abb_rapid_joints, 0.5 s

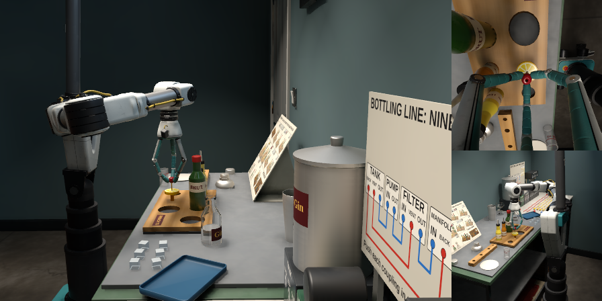R joints 108 64 -93 121 -81 95 90, 403 -223 111, 0 0 -100, -84 54 0, 14, tips 0 -13 199, 12 7 198, -12 7 198. Torso joints 288. Base. Camera 616 -1605 481, -2 98 -19, 100 2 -2
MoveAbsJ [108.2,64.0,-92.9,121.2,-80.7,95.0,90.1], vmax, fine, tool0;
g_MoveTo 14.5;
Set_thumb [0.0,-13.4,198.8];
Set_index [12.0,6.9,198.4];
Set_middle [-11.8,7.0,197.9];
Set_torso [288.4];
Set_base [0.0,0.0,0.0];

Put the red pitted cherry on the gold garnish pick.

MoveAbsJ [105.6,64.3,-93.9,122.0,-83.4,92.7,90.3], vmax, fine, tool0;
g_MoveTo 2.1;
Set_thumb [0.0,-14.5,198.8];
Set_index [13.1,6.9,198.4];
Set_middle [-12.9,7.0,198.0];
